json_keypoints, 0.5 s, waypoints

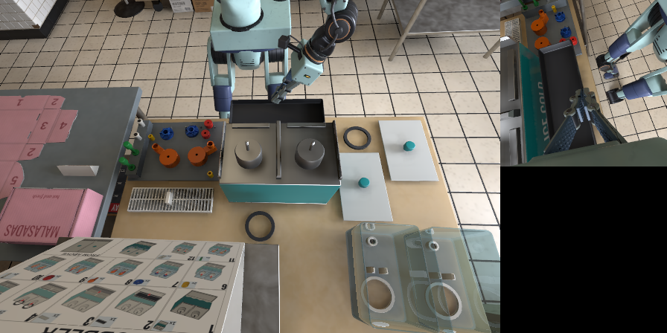R 306 119 169, -1 -48 -88, -100 1 1, 2. Base. Camera 829 93 780, -41 -8 -91, -3 100 -7
{"arm": {"points": [307.1, 176.7, 274.3, 316.8, 119.1, 168.8, 294.8, 119.3, 169.0]}, "base": [0.0, 0.0, 0.000]}

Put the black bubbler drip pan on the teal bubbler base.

{"arm": {"points": [318.7, 176.1, 183.6, 328.5, 119.2, 77.9, 308.5, 119.4, 77.9]}, "base": [0.2, 0.3, 0.001]}
